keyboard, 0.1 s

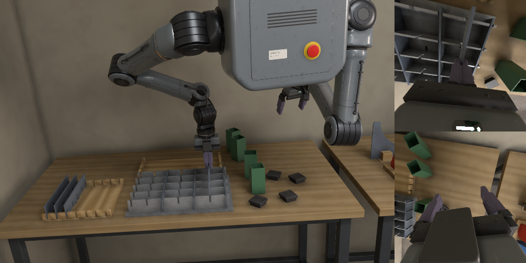R 355 490 1545, -12 90 42, 95 -2 32, 94. L -5 634 1347, 0 100 0, 100 0 -2, 5. Base. Camera 742, -3 34 94, 100 8 0

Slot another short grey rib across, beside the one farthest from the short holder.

L> a1 f4 w1 q1 x5
